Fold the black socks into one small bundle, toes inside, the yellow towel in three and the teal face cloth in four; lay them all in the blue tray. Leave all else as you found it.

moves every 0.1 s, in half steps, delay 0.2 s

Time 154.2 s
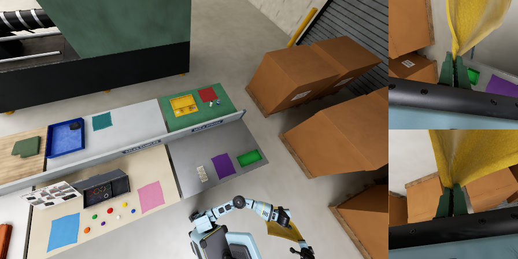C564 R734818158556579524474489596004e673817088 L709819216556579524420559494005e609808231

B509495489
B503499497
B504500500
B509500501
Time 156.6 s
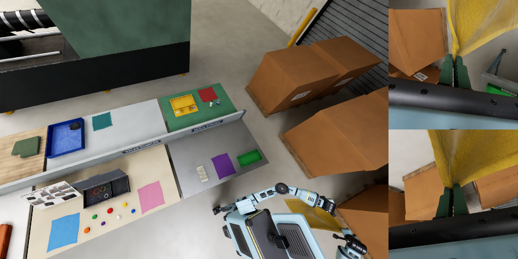C564 R829818178558579521480489597004e762816108 L807818237558579520420560499005e710808256

B574500500
B575500499
B575500499
B575500500
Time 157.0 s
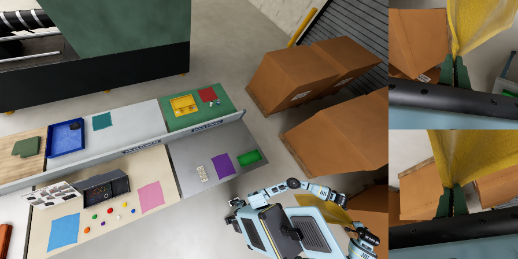C564 R859818189558579521480489597004e792816119 L838819248558579520420560499005e740808267

B574500500
B573500500
B572500499
B570500499
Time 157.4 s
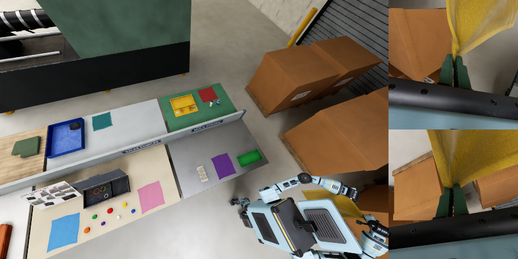C564 R890818200558579520480489597004e823816130 L869819259558579520420560499005e772808278

B568500500
B567500500
B565500500
B562500500
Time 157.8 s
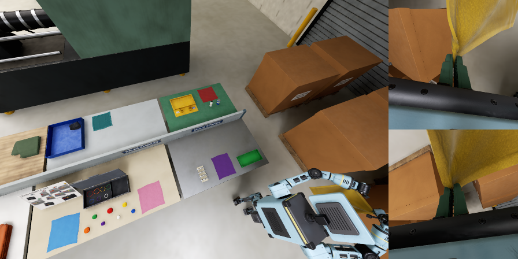C564 R919818210558579520480489597004e852816140 L898819269558579520420559499005e801808288

B559500500
B556500499
B553500499
B550500500
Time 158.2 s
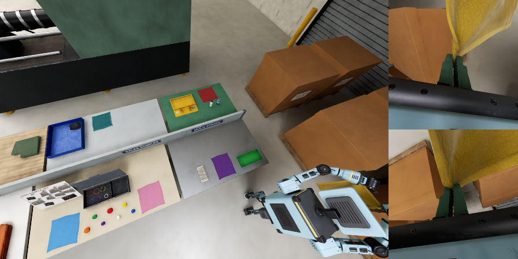C564 R945818219558579520480489597004e878817149 L924819278558579520420559499005e827809298

B546500500
B542500500
B539500500
B535500500
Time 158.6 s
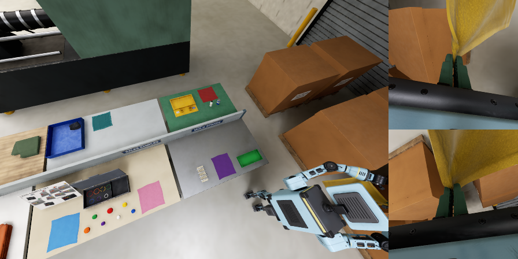C564 R965818226558579520481489597004e899816157 L944819285558579520420559499005e848808305

B530500500
B525500500
B521500500
B516500499
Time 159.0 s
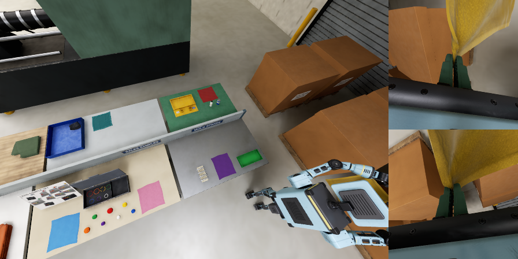C564 R979818231558579520481489597004e914816162 L958819290558579520420559499005e862808310

B511500499
B507500500
hold
B503500503
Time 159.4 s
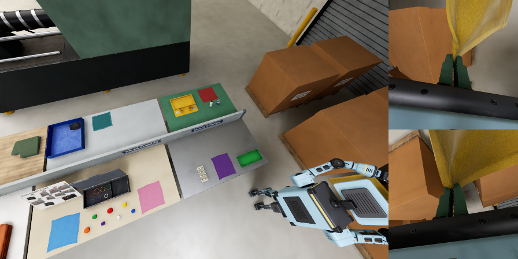C564 R985818232558579520481489598004e921816164 L964819292558579520420559499005e869808312

B508500508
B514500515
B520500520
B525500525
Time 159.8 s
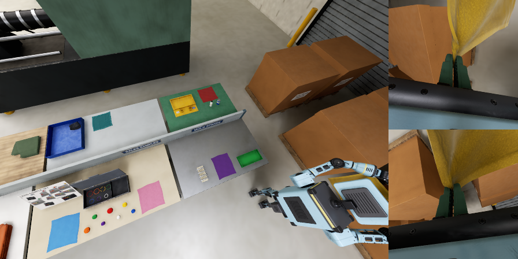C564 R986817235558579521479489597004e923816166 L964818295558579521420560498005e870808314

B530501531
B535501536
B539502541
B544502545
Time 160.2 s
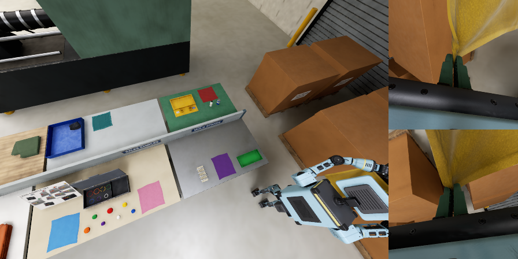C564 R995818254556579526471489595004e937817178 L969818311556579526420560491005e873809321

B548502550
B552502554
B556503558
B559504562
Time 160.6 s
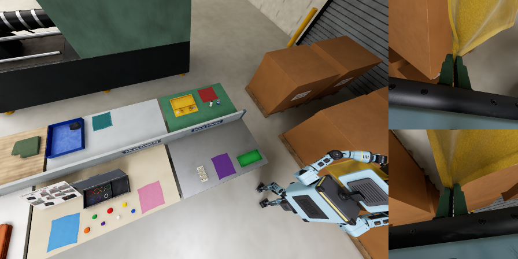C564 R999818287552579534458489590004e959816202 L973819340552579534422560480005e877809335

B562504565
B565504567
B568504570
B570505572
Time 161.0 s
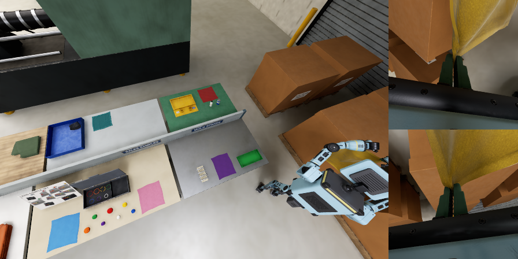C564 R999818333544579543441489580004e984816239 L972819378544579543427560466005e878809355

B571505574
B572505575
B573505576
B574505577
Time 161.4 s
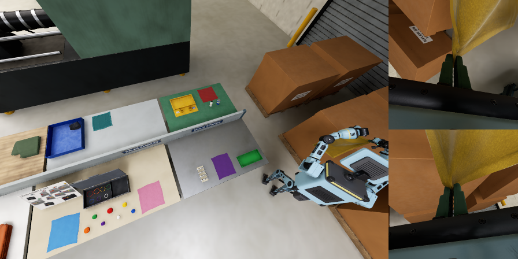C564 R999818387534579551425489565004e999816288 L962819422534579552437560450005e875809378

B574505577
B573505576
B572505575
B571505574
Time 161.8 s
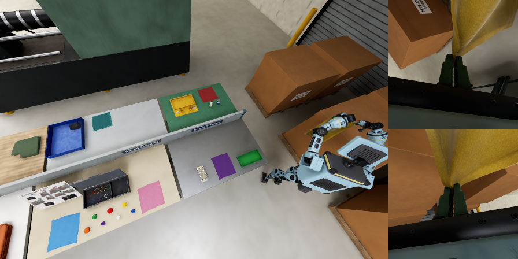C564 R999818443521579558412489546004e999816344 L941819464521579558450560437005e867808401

B570505573
B568505571
B565504568
B562504565
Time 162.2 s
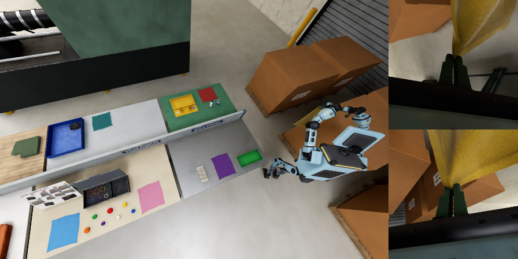C564 R974818492507579561404489525004e999816399 L911819499507579561465560428005e853808421

B560504562
B557503559
B553502555
B548502551
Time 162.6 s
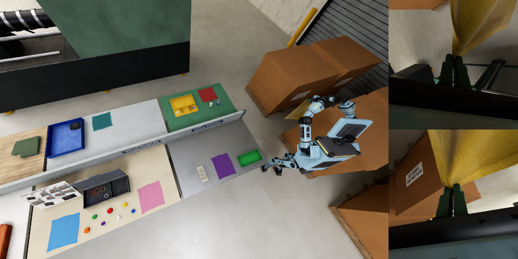C564 R943818528495579561401489506004e994816445 L880819523495579561480560422005e838808436

B544502546
B540502541
B535501536
B530501532
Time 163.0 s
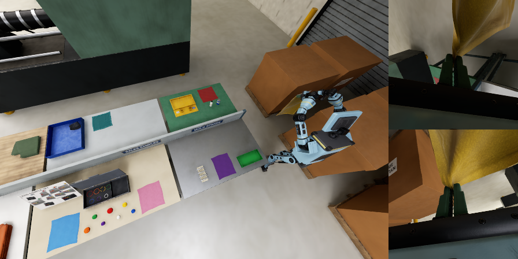C564 R914818552486579560401489491004e977816479 L853819538486579560492560420005e824809446

B525500527
B520500521
B515500515
B510500509
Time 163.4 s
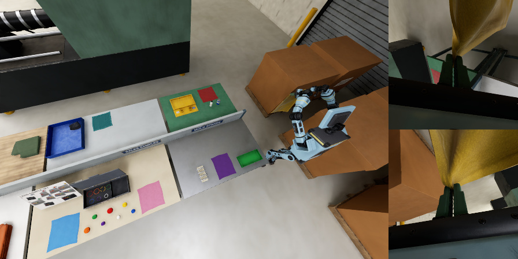C564 R895818565481579558402489482004e964816498 L835819544481579558500559420005e815809450

hold
hold
hold
hold
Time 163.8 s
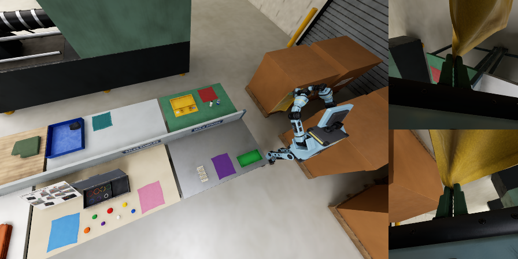C564 R890818568479579558403489480004e959816505 L831819546479579558502559420005e811808452

hold
hold
hold
hold
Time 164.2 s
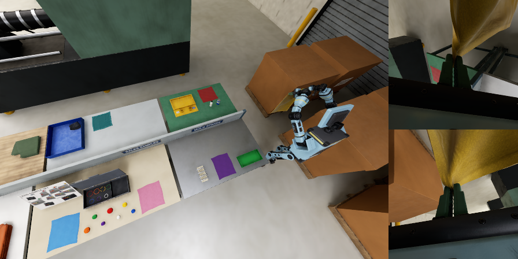C564 R891818567479579558403489480004e959816504 L831819546479579558501560420005e812808452

hold
hold
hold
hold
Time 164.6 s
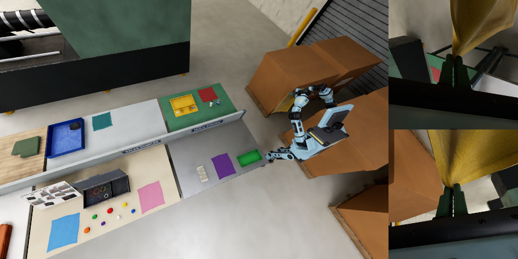C564 R891818567479579558403489480004e959816505 L831819545479579558501560420005e812808452

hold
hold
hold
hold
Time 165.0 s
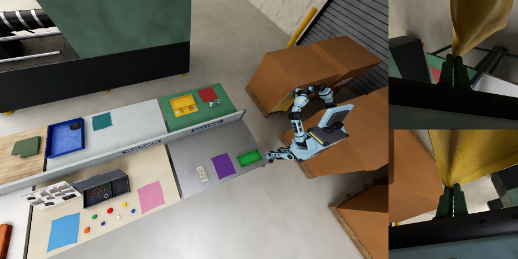C564 R891818567479579558403489480004e959816505 L831819546479579558502560420005e812808452

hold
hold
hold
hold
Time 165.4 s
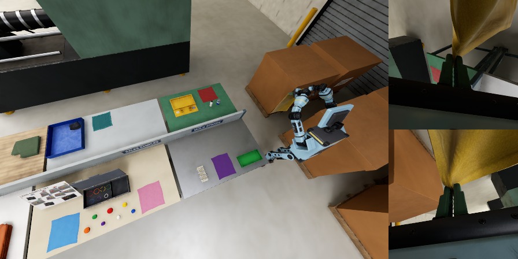C564 R891818567479579558403489480004e959816505 L831819546479579558502560420005e812808452

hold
B502500500
B505500500
B509500500
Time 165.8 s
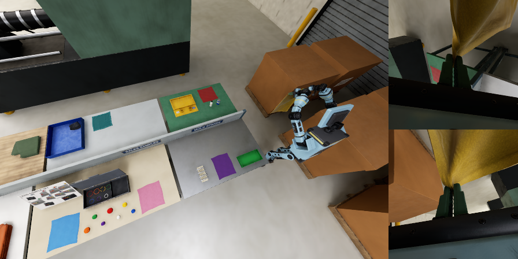C564 R891818567479579558403489480004e959816505 L831819546479579558502560420005e812808452

B512500500
B516500500
B519501500
B523501500
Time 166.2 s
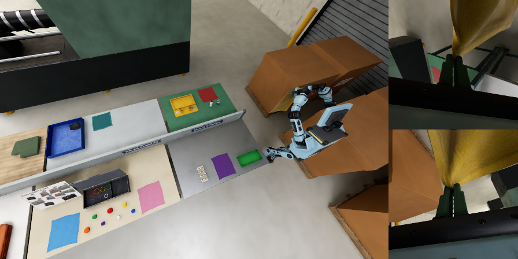C564 R890818570479579558403489480004e958816508 L830818549479579558501560420005e810808455

B526501501
B530500501
B533500500
R500500502 L500500502 B536501500
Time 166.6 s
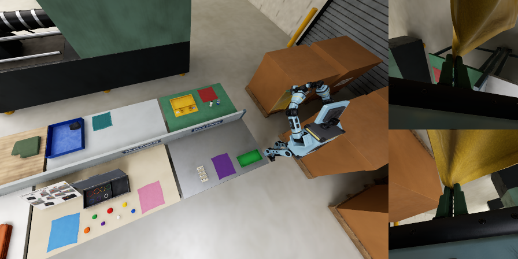C564 R885818581479579558403489480004e954816517 L826818559479579558502560420005e807808464

B539501500
B542501501
B544501501
B547501501
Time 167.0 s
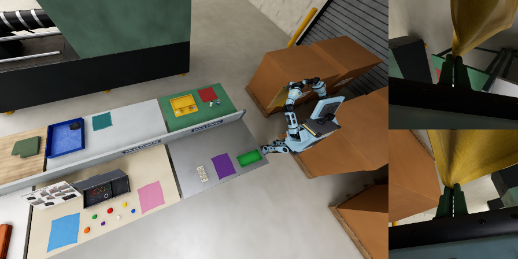C564 R879817596479579558403489480004e949816531 L820818574479579558502560420005e801808478

B550501500
B553501500
B556501501
B558501501
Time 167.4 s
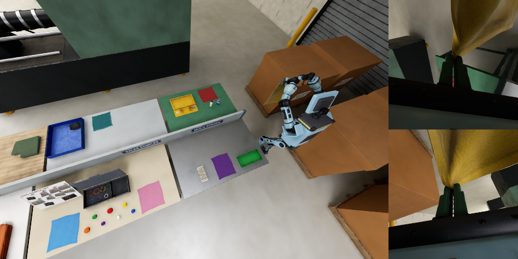C564 R871817615479579558403489479004e941816551 L812818594479579558502560420005e793808497

B560501501
B562501501
B564501501
B565501500
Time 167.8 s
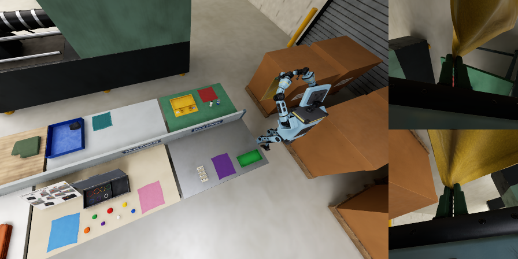C564 R861818640479579558403489479004e932816574 L802818618479579558502560420005e784808521

B567501500
B569501501
B571502501
B572502501
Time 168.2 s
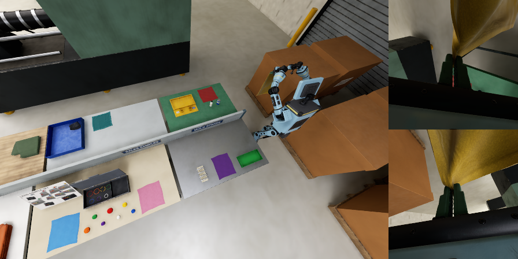C564 R851817667479579558403489479004e921816601 L791818644479579558502560420005e774808547

B573501501
B574501501
B575502501
B575502501
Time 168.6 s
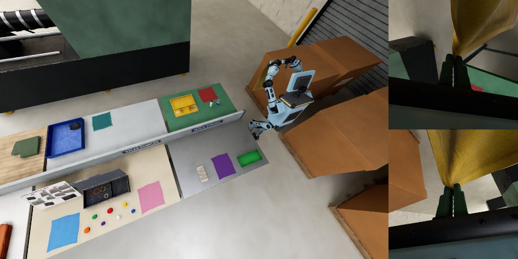C564 R838818696479579558403489479004e909816631 L779819674479579558502560420005e762808576

B575501501
B576501501
B576501501
B576502501
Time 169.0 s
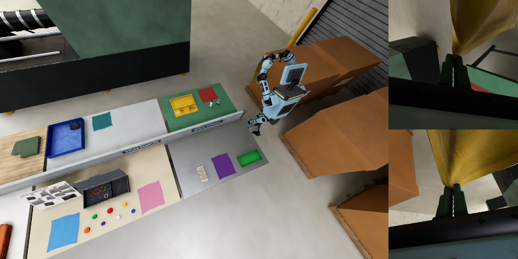C564 R825818727478579558403489478004e896816661 L766819704478579558503560420005e749808606

B576502501
B575501500
B574501500
B574501501
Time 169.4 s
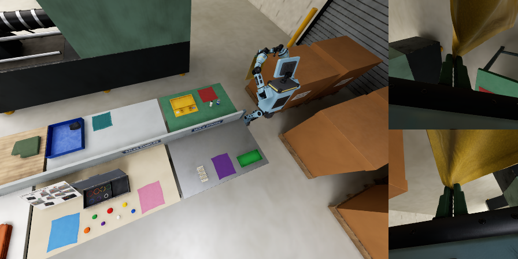C564 R812818758478579558403489478004e883816693 L753819735478579558503560420005e737808637

B574502501
B572502501
B571501501
B570501501
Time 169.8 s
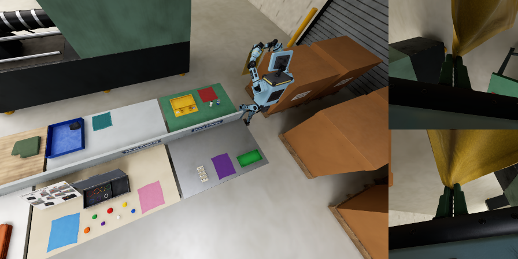C564 R800818788478579558403489478004e871816723 L741818765478579558503560420005e724808667

B568501501
B566501501
B565502501
B563502501
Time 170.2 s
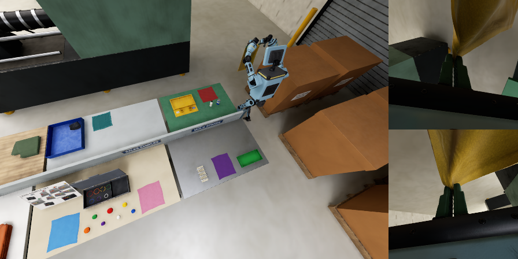C564 R789818813478579557403489478004e859816752 L730818790478579558503560420005e713808695

B561501500
B558501500
B556501501
B554501501
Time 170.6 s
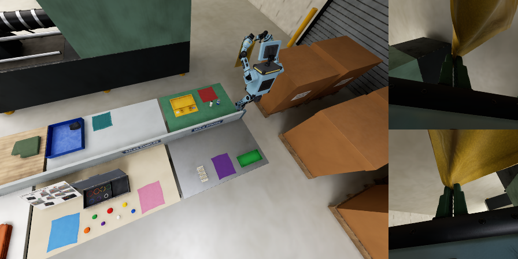C564 R777818841478579557403489477004e848816777 L718819818478579557503560420005e702808721

B551501501
B548501500
B546501500
B543501501
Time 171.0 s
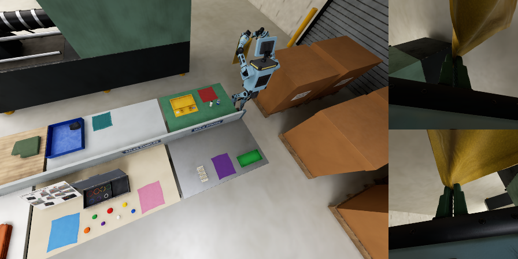C564 R767818863478579557403489477004e839816799 L708819840478579557504559420005e693808743

B540501501
B537500500
B534500500
B531501501
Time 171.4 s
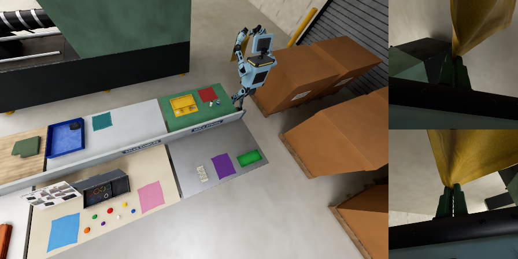C564 R761818878478579557403489477004e831816817 L702819855478579557504559420005e685808760

B527501501
B524500500
B521500500
B517500500
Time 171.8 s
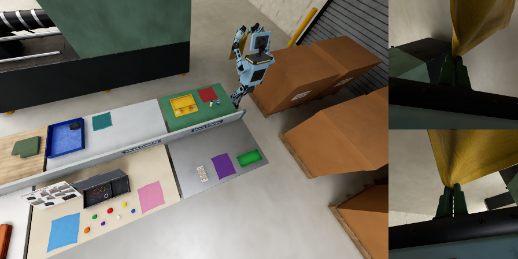C564 R755818892478579557403489477004e826816830 L696819869478579557504559420005e680808773

B513500500
B510500500
B507501500
hold
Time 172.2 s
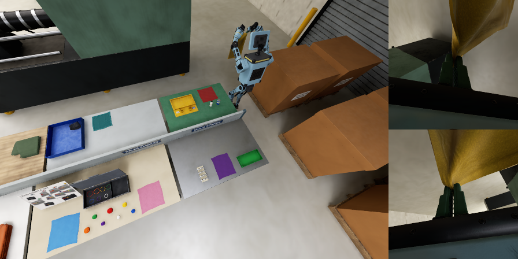C564 R752818898478579557403489477004e823816837 L693819875478579557504559420005e677808780

B502500502
B506499506
B511500511
B517500516
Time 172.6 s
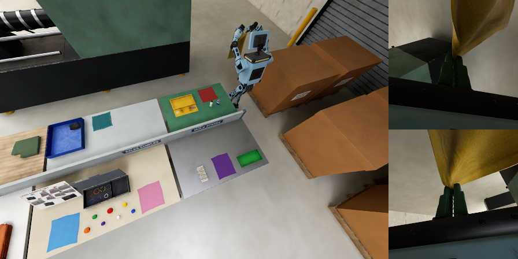C564 R751817899477579557403489476004e822816839 L692818876477579557504560420005e676808782

B522500521
B527500526
B532500531
B537500536
